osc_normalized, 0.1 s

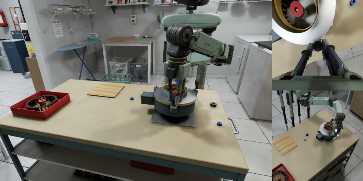R 807 -46 146, 0 0 -100, 46 89 0, 27. Base. Camera 1412 -30 456, -87 -26 -42, -27 96 -3

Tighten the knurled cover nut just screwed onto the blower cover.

[0.000, 0.000, 0.000, 0.000, 0.000, -0.005, 0.38, 0.000, 0.000, 0.000]
